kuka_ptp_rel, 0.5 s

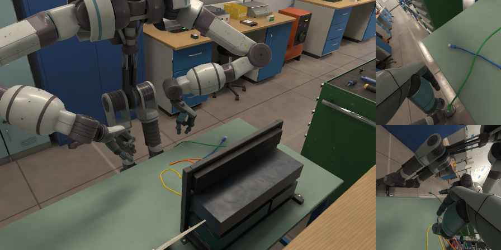R joints 24 81 -49 126 118 -47 -129, 363 -244 928, 40 41 -82, -67 74 4, 12, tips 21 35 153, 23 81 155, 9 54 93. L joints 69 38 -126 138 38 -98 -159, 218 137 795, 3 -28 -96, -8 -96 28, 13, tips 21 -35 153, 23 -81 155, 8 -54 93. Torso joints 564. Base. Camera 1205 -675 1710, -63 54 -57, 63 78 4

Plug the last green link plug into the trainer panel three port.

L: PTP_REL {A1 -3.04, A2 -4.78, A3 -3.91, A4 -4.57, A5 -6.82, A6 1.07, A7 -1.77}
L: GRIP(12.6)
